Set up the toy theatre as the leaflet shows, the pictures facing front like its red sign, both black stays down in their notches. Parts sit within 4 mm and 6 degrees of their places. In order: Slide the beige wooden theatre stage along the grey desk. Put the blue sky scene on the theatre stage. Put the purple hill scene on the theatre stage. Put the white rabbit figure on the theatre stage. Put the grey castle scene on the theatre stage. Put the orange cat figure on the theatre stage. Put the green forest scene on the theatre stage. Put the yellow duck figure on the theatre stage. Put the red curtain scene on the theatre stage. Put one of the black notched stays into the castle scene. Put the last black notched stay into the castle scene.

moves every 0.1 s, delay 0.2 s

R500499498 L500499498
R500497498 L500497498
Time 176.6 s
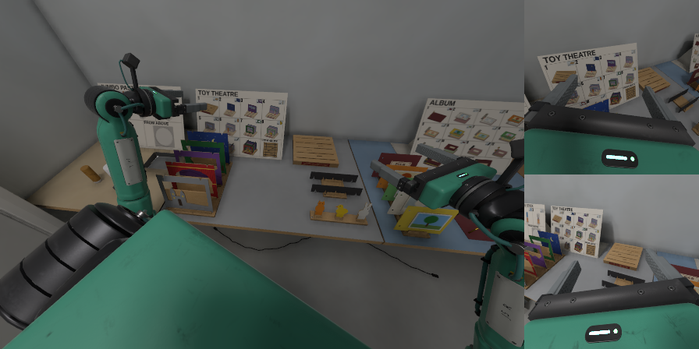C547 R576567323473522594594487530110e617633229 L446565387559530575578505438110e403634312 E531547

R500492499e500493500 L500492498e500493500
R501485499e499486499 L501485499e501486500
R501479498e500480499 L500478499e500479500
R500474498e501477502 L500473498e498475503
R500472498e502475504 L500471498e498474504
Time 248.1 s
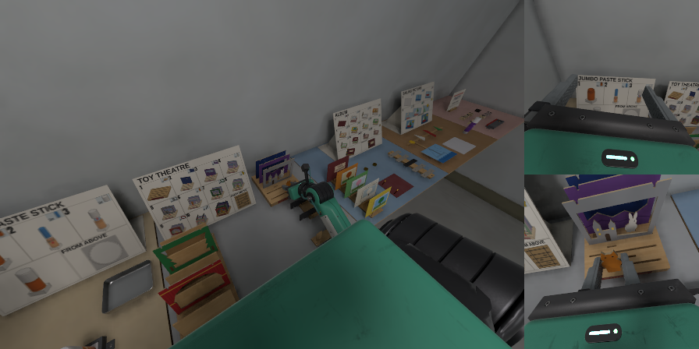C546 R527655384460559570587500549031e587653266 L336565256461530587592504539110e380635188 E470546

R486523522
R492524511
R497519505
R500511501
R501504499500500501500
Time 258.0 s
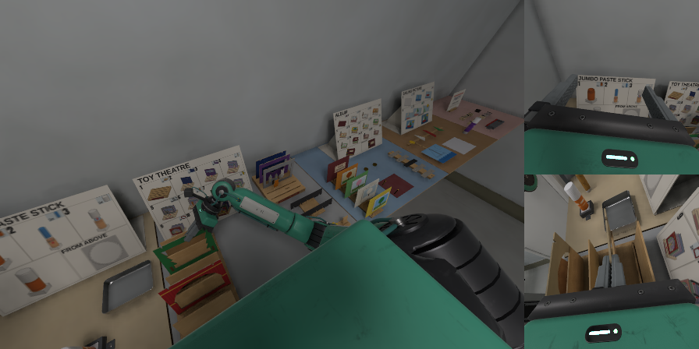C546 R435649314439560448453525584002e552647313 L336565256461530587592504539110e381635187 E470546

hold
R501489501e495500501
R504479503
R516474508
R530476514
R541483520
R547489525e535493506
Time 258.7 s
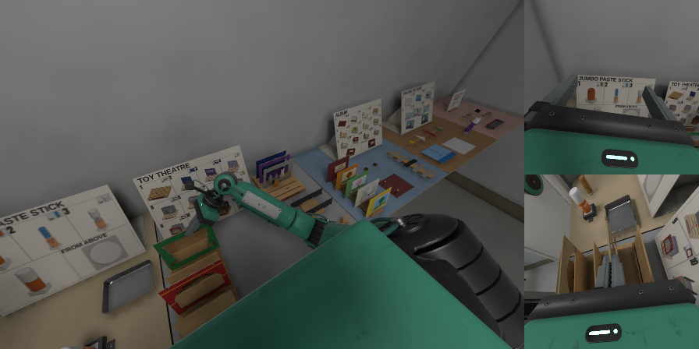C546 R440641316439560448453525585002e552646315 L336565256461530587592504539110e381635187 E470546

R550493527e538493503
R550495527e538491503
R550496527e538490503
R549496528
R549496528500500501500
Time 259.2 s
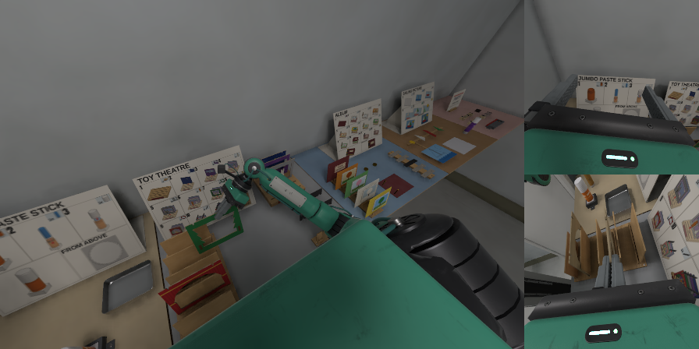C546 R463636329439560448453525585002e570642318 L336565255461530587592504539110e381635187 E470546

R549496530501500501500
R547496531502500501500
R545496533503500502500e526486501
R544498535505500503500e523488500
R543499537506500503500e521487501
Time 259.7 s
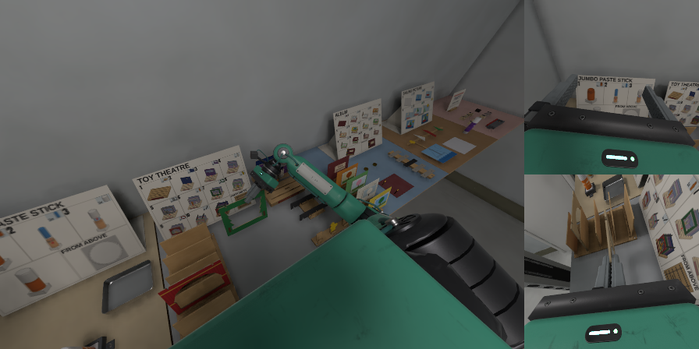C546 R487634345438560450453523585002e589634319 L336565255461530587592504539110e380635187 E470546

R543498537506500503500e519486503
R542498537506500503500e516486503
R542498537506500503500
R542498537506500503500
R542498536506500503500
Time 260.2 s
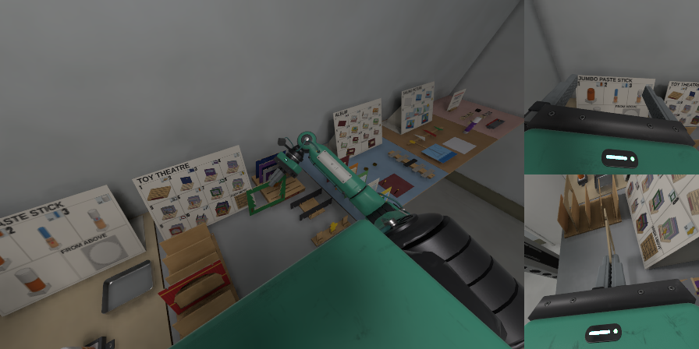C546 R507633362435561455452512587002e601627319 L336565256461530587592505539110e380635187 E470546

R540498537506500503500
R530500542505500502500e500483518
R519504546503500501500e491481526
R507509543502500500500e482487527
R499514533501500500500e478495522
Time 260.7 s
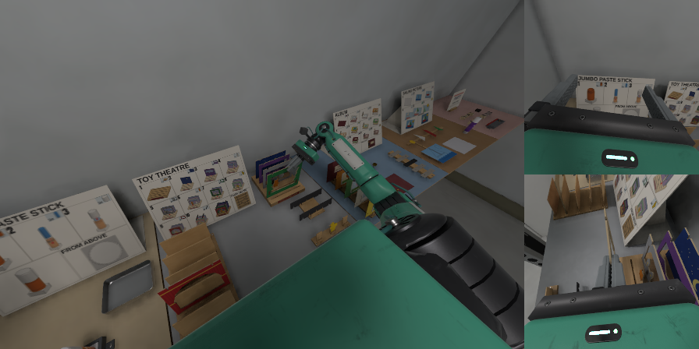C546 R527633383431561461451501587002e606620324 L336565256461530587592505539110e380635187 E470546

R496517518
R498516506
R499510500
hold
hold
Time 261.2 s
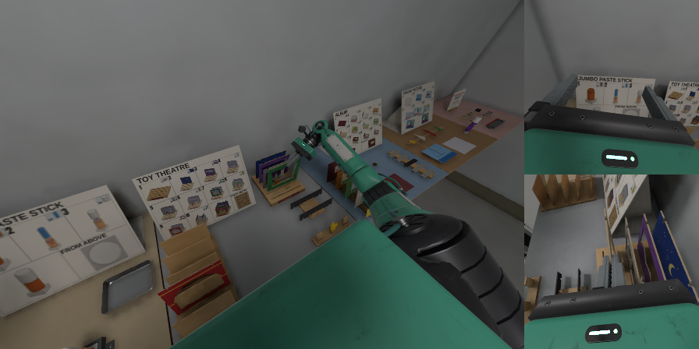C546 R529641397431561461451500587002e599616332 L336565255461530587592505539110e380635187 E470546

hold
hold
hold
R499498498
hold
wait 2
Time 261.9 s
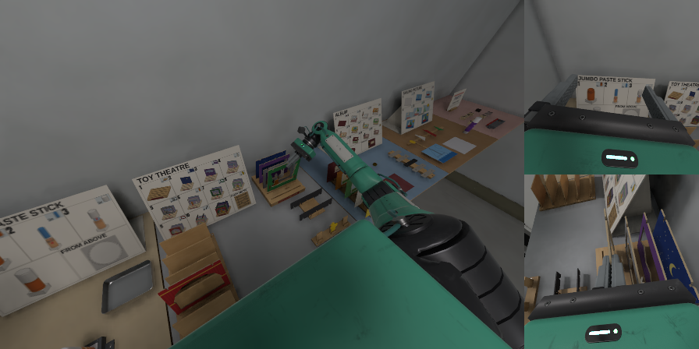C546 R528641398431562461451500587002e598617332 L336565255461530587592505539110e380635187 E470546

R500500498
R500502498
R500504498
R501505499501500499500
R501505499
R500504499
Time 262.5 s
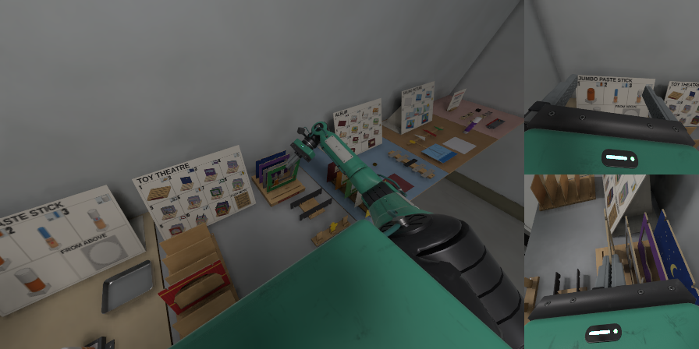C546 R528642397431561461451500587002e598617332 L336565255461530587592505539110e380635187 E470546

R500504499
R500504499
R501504499
R500505499
R500505499
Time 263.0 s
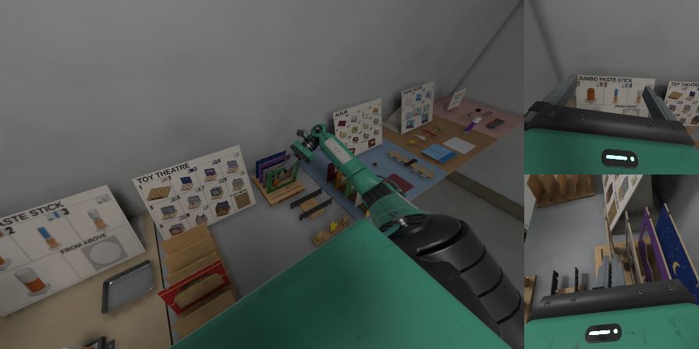C546 R528644397432562462451500587002e598618331 L336565255461530587592505539110e380635187 E470546

R500504499
R500504498
R500504499
R500503499
hold
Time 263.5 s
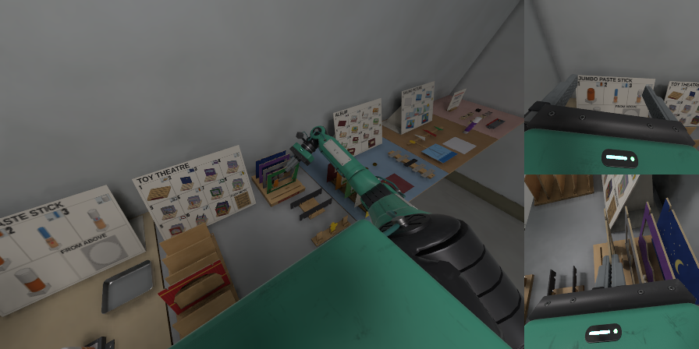C546 R528647397432563462451500587002e598618331 L336565255461530587592505539110e380635187 E470546

hold
R500500498500500500518
hold
hold
hold
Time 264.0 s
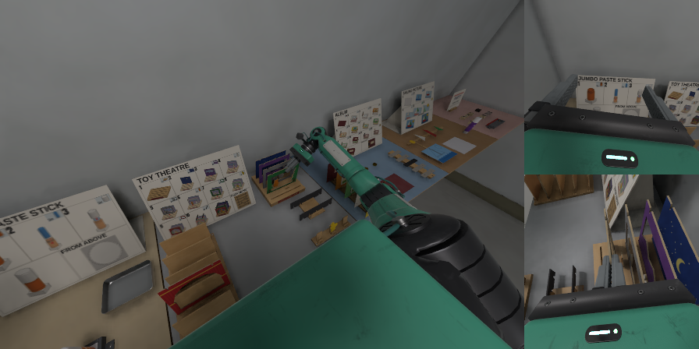C546 R528648397432562462451500587008e597618331 L336565255461530587592505539110e380635187 E470546

R501497500
R506489503
R512478506
R519466509
R522460509500502500504e515476508
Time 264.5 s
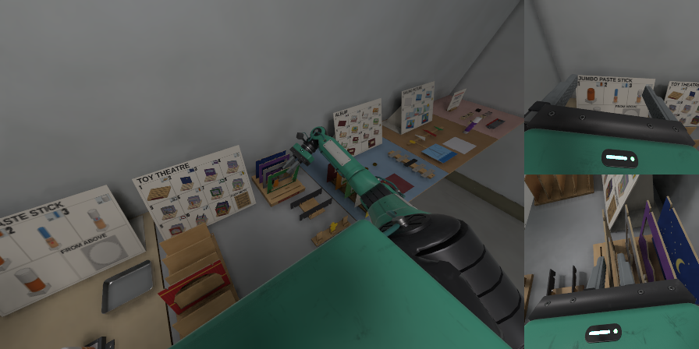C546 R528648397432562461451500587020e598618331 L336565255461530587592505539110e380635187 E470546

R522470501500508499500e528480494
R520487490500515498505
R516502482499519497500
R514507479499520497504
R512510479499520497500
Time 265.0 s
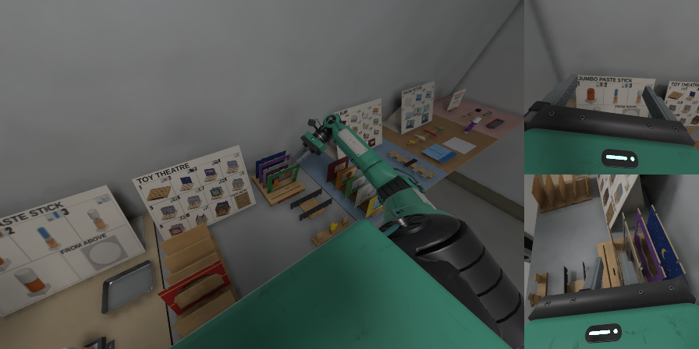C546 R538633400430563467457500590029e609609329 L336565255461530587592505539110e380635187 E470546

R512510479499520497505
R512510479499520497500e528495462
R512510478499520497505e523498462
R513510478498520497500e519500462
R513511478498519496504e516502462
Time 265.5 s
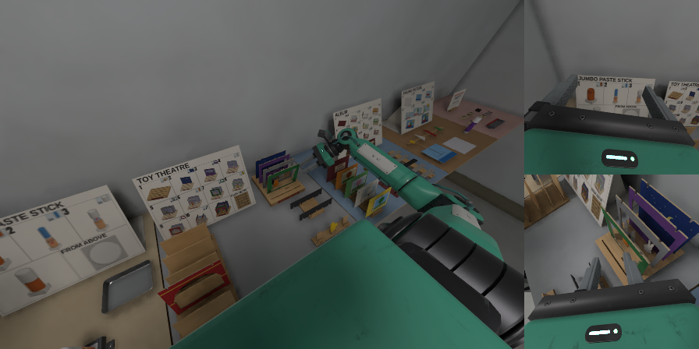C546 R545638389426567495496503600038e628606309 L336565256461530587592505539110e380635187 E470546

R513511479499519496500
R513510479499520496505
R513510478499520497500
R513510478499519497504
R514511478499519496500
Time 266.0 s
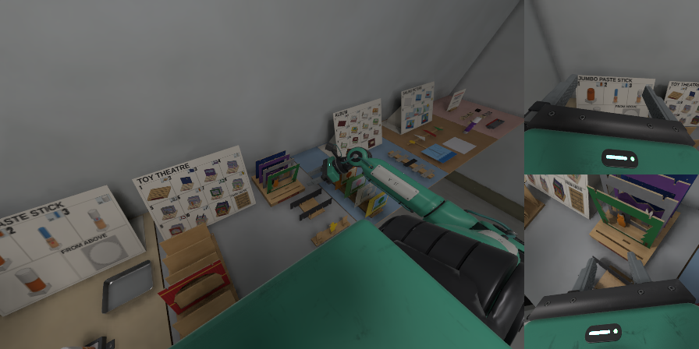C546 R550644380432571516528504596052e636608288 L336565256461530587592505539110e380635187 E470546

R514510478499520496505
R514510478499520496500
R514511477499520496505e492516460
R515511477499520497500
R515511476499519497500
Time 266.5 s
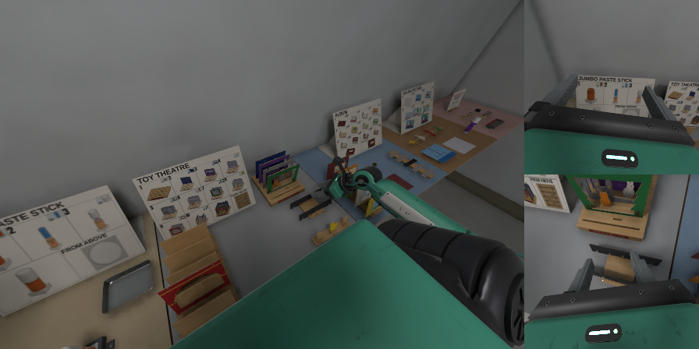C546 R558650368448576539563503578061e638611268 L336565256461530587592505539110e380635188 E470546

R517513472499518497500
R519516468499515497504
R519518467499510498500
R518518468
R515515474500501499500
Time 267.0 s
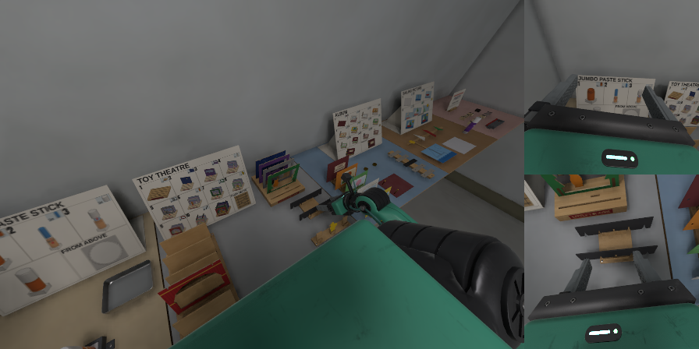C546 R567656355467579552585500553070e630619245 L336565256461530587592505539110e380635188 E470546

R512511480e493494472
R507506489e493499484
hold
hold
hold
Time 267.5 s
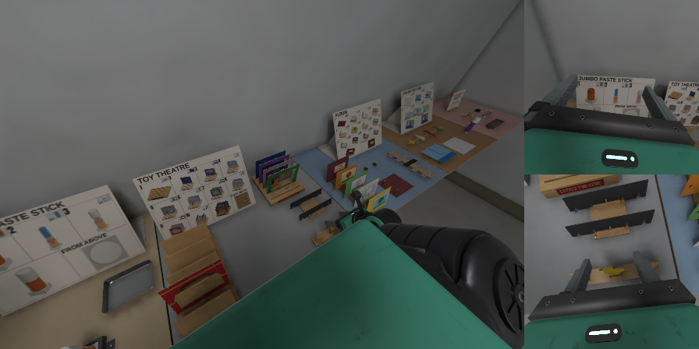C546 R573663343470579553587499550070e626616228 L336565256461530587592504539110e380635188 E470546

hold
hold
R501500500
R501501500
hold
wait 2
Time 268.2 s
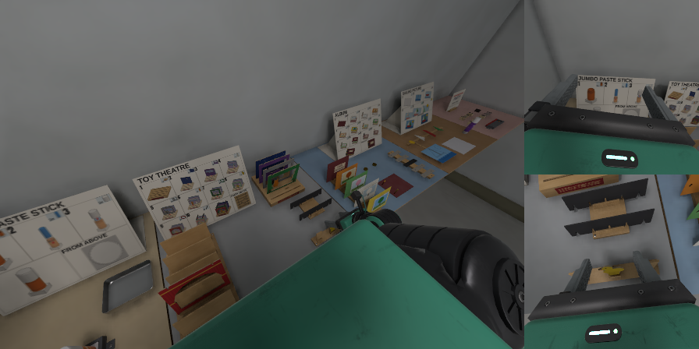C546 R574663343470579553587499550070e626617228 L336565256461530587592504539110e380636188 E470546

R501507497
R501515495
R502520494
R503519494
R503515495
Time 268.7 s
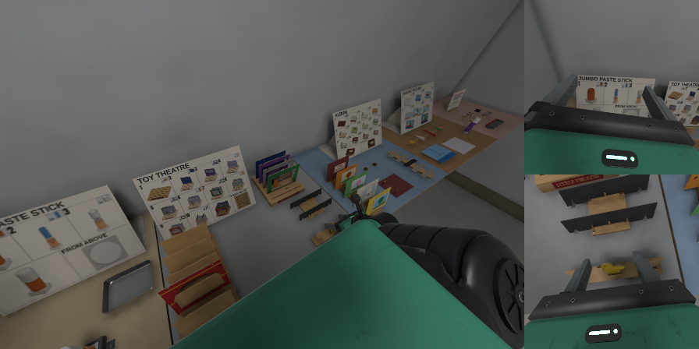C546 R574668342470579553587499550070e625617227 L336565256461530587592505539110e380636188 E470546

R502511496
R501506498
hold
hold
R501500500500501500495
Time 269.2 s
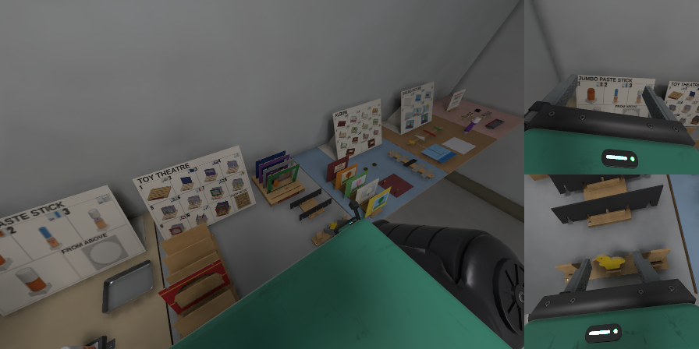C546 R575674341470579553587499550070e623618225 L336565256461530587592505539110e380636188 E470546

hold
hold
R500499499500500500495
hold
R501499499500500500496
hold
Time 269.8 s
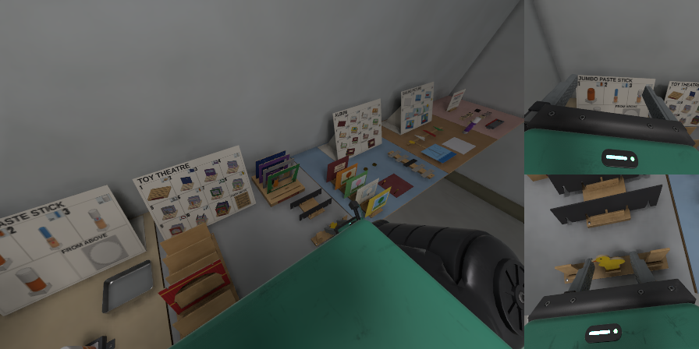C546 R575674341471579553587499549060e622619225 L336565256461530587592504539110e380636188 E470546

hold
R500500500500500501495
hold
R500500500500500500495
hold
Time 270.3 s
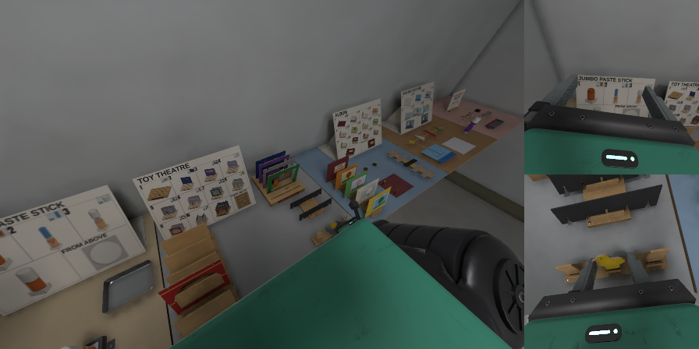C546 R575674341470579553587499549051e622619225 L336565256461530587592504539110e380636188 E470546

R501499499500500500495
hold
R501500499500500500495
hold
hold
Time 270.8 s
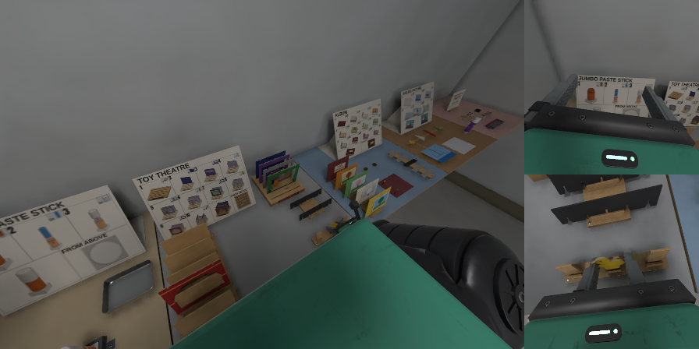C546 R575674341470579553587500549042e623618225 L336565256461530587592504539110e380636188 E470546

hold
R499488502500500500505
R498475504
R495463509497500499500e514495519
R491459516496500500500e516499532
R480467528499500501500e509512544
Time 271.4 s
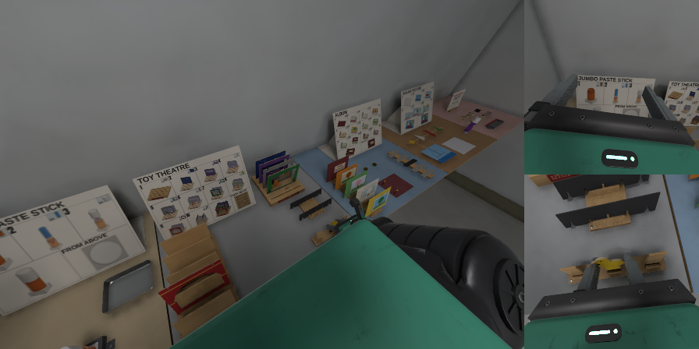C546 R574669341471579553587499549041e623618226 L336565256461530587592505539110e380636188 E470546

R470481538503500503500e498525548
R464492544506500504500e488531549
R463497546507500505500e482531546
R462500546508500505500e477530543
R462501545508500505500e474529541
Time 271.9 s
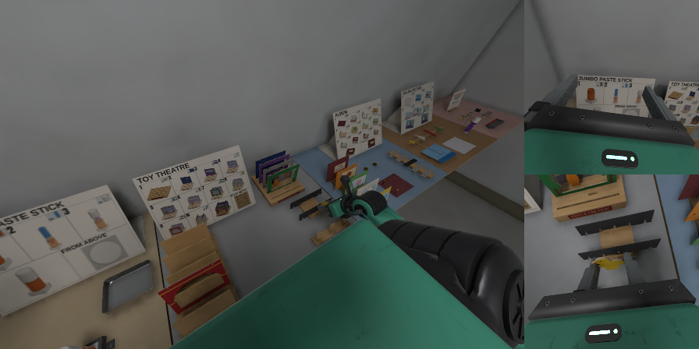C546 R564656354469579553587501549041e625625247 L336565256461530587592505539110e380635188 E470546

R462502544508500505500e471527539
R464503544508500505500e470524537
R468507541506500503500e471520535
R474511538503500502500
R479515533
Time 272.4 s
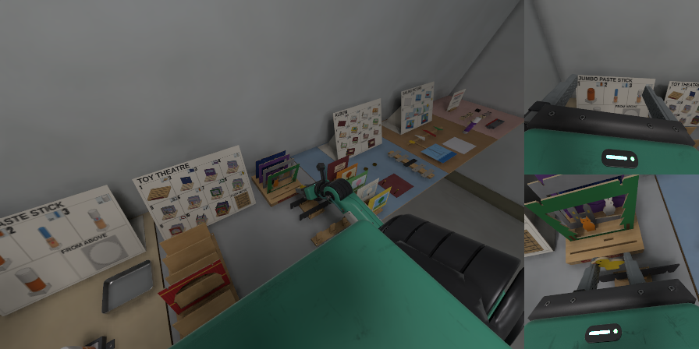C546 R543656380463567564587502549041e612640268 L336565256461530587592505539110e380635188 E470546

R484517527501500501500
R490519516
R495518507
R499511501
hold
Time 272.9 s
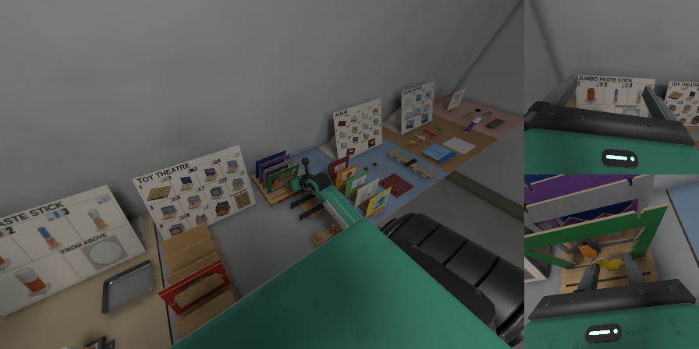C546 R533663396461565566587502549041e601645281 L336565256461530587592505539110e380635187 E470546

hold
hold
R500501500
R500502500500500499500
R500504500
R500504499500500499500
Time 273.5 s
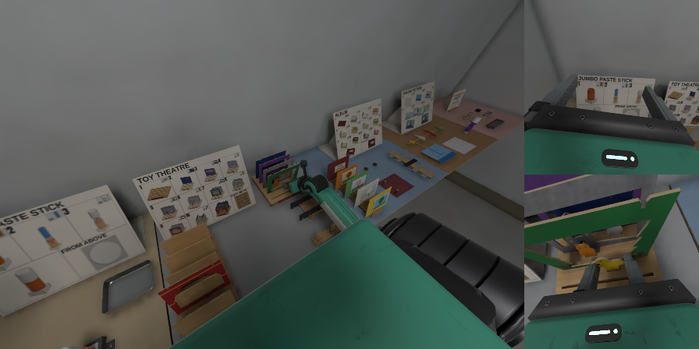C546 R532667397461565566587503549041e600646281 L336565256461530587592505539110e380635187 E470546

R500505499
R500505499
R501505499
R501504499
R501504500
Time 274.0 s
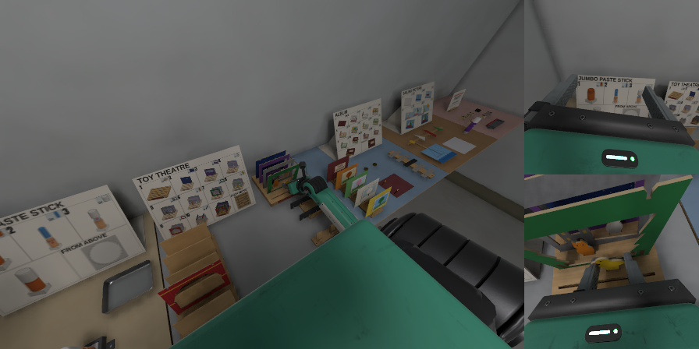C546 R532670397462565566587501549041e599646281 L336565256461530587592504539110e380635187 E470546

R500504500
R500505500
R500505499
R501504499
R501504499
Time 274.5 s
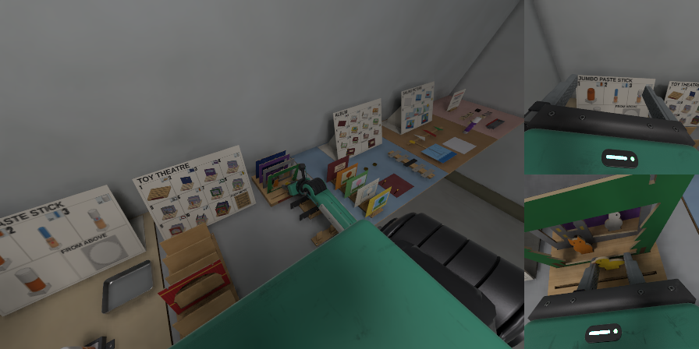C546 R532672397462565566587501549041e599647281 L336565256461530587592504539110e380635187 E470546

R501504500
hold
hold
hold
R501500500500500500500
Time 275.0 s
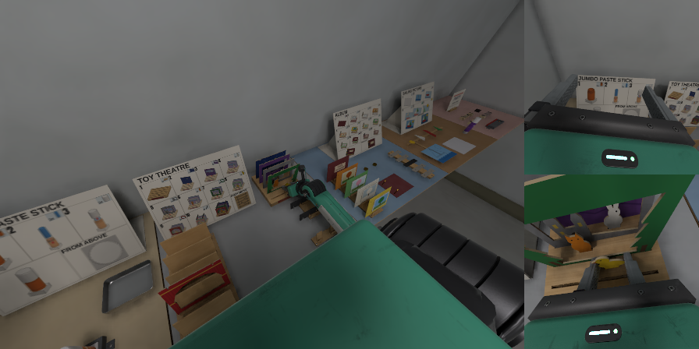C546 R532674397462565566587501549041e598647280 L336565256461530587592504539110e380635188 E470546

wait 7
R501499499500500500521
hold
hold
hold
hold
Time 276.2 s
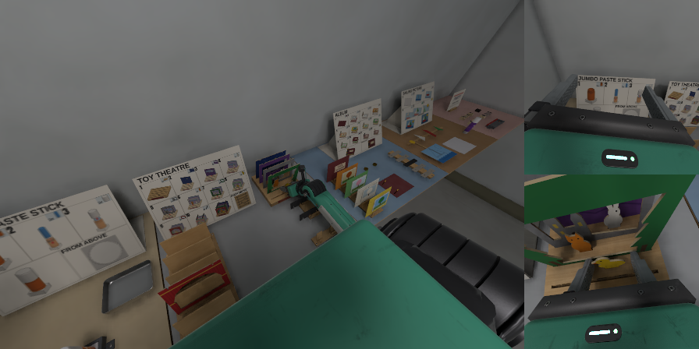C546 R532674397462565566587501549062e598647280 L336565256461530587592504539110e380635187 E470546

R503495496
R507487489
R512477480
R515468472500500500497
R512464465499497501500
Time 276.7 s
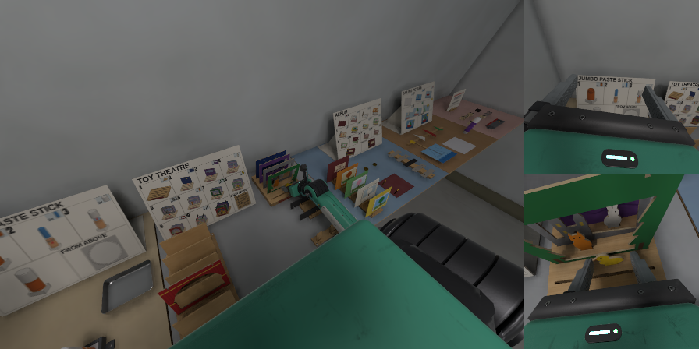C546 R534671394462565566587501549062e600646278 L336565256461530587592505539110e380635187 E470546

R505463459499492501500
R494470459498487501500
R482479461498483501496
R474487464497481502500
R472491466497481502497
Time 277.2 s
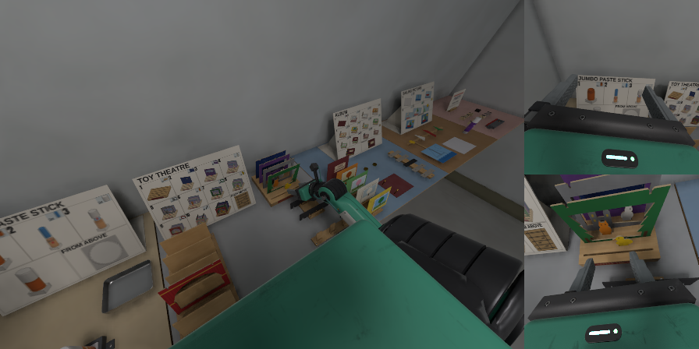C546 R535654375454566559580503560054e613639270 L336565256461530587592505539110e380635188 E470546

R472491467497480502500
R471492467496480502497
R471492467496480502500
R472492466497480502497
R472491466497480502500
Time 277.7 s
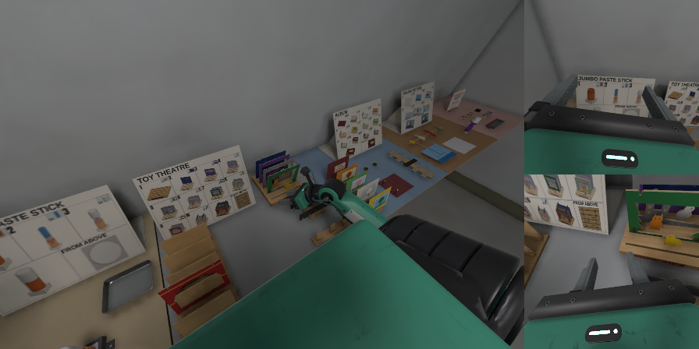C546 R521650358435567536555509583049e623630274 L336565256461530587592505539110e380635188 E470546

R472491466497479502497
R472492467497479502500
R473492467496480502497
R473491466496480502500
R474491465497480502497
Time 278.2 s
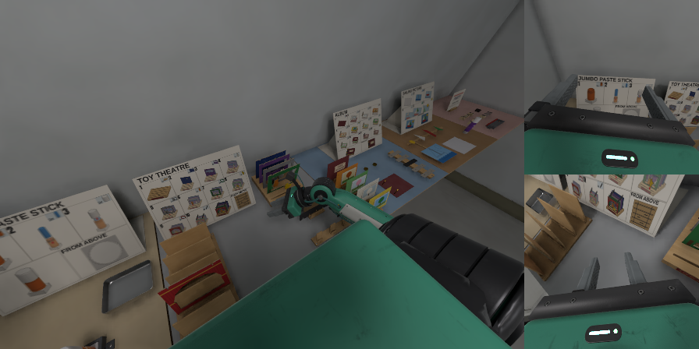C546 R506646340426566507523515596039e624626285 L336565256461530587592505539110e380635188 E470546

R474491466497480502500
R474491466496480502497
R474491466496480502500
R475491466497480502500
R473491465497480502500
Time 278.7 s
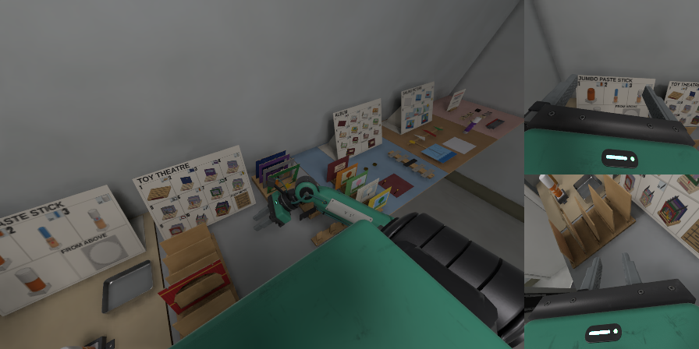C546 R493642323427564477488521597034e617628298 L336565256461530587592505539110e380635187 E470546

R470492463497481502497
R464495462497483502500
R459498463498488501500
R458501467499493501500e449524503
R459504471e453522497
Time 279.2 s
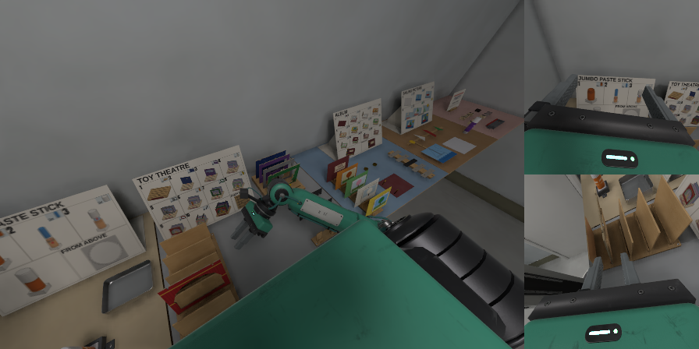C546 R479639306436560453459525588031e598637308 L336565256461530587592505539110e380635187 E470546

R466505477500499500500e462516495
R475503483
R487502490
R496500496
hold
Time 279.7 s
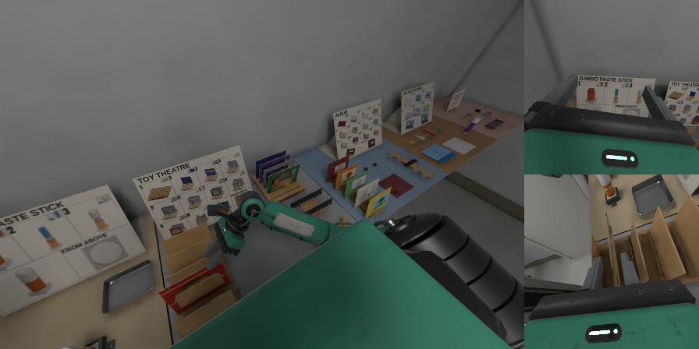C546 R459641292439560448453525584031e577646308 L336565256461530587592504539110e381635187 E470546

hold
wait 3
R502499500
hold
hold
R501501499
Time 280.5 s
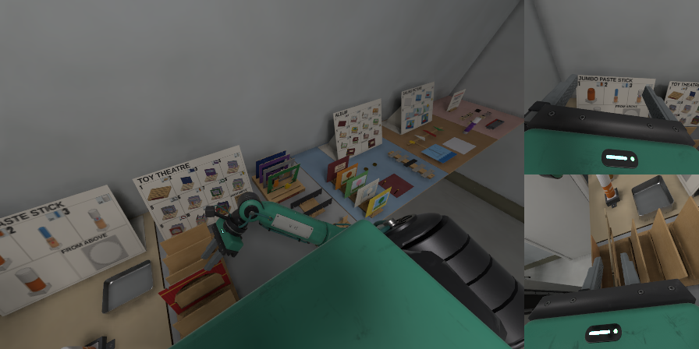C546 R458641292439560448453525585031e576647308 L336565256461530587592504539110e381635187 E470546

R496505494
R490510489500500500497
R487512487
R488513487
R490510490500500501490
